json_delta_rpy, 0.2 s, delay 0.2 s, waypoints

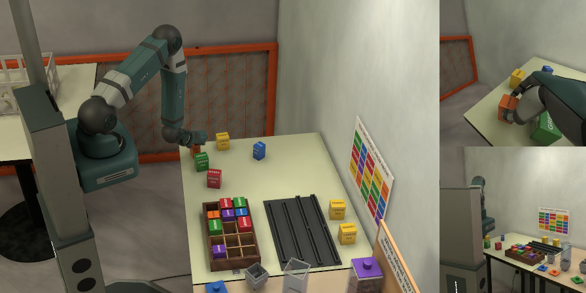R 468 244 60, 8 52 -85, 99 -14 1, 17, tips 15 25 124, 16 70 125, 6 44 67. Base. Camera -216 -1348 1356, 36 71 -60, 89 -46 -2

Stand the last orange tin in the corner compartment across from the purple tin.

{"arm": {"position": {"x": 0.4, "y": 0.2, "z": -0.8}, "rotation": {"roll": 7.2, "pitch": -0.5, "yaw": -5.2}, "grip": 0.02, "thumb": {"thumb_x": 0.5, "thumb_y": 5.3, "thumb_z": -0.7}, "index": {"index_x": -0.3, "index_y": -4.2, "index_z": -0.7}, "middle": {"middle_x": 0.0, "middle_y": 0.1, "middle_z": 0.0}}}
